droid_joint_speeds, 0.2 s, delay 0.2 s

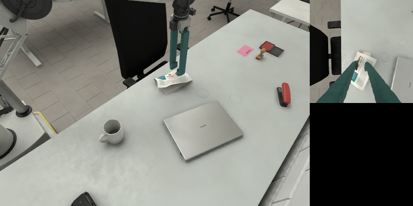R joints -65 41 59 1 74 -15, 495 961 850, 2 10 -99, 98 -18 0, 36. Torso joints 185. Camera 943 306 1535, -41 45 -79, 70 71 4

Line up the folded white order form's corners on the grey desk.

[-0.03, 0.04, -0.08, -0.03, 0.17, -0.63, 0.81, -0.001]
